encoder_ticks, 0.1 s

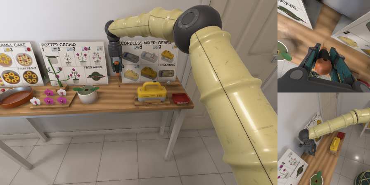R joints 122 -12 52 54 -37 -79 28, 834 269 156, 0 1 -100, 37 -93 -1, 31. Torso joints 502. Camera 136 13 514, 78 12 -61, 16 -99 0
3438,1908,2639,2659,1627,1152,2363,31,502

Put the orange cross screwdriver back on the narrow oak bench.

3442,1911,2639,2671,1627,1157,2366,28,502
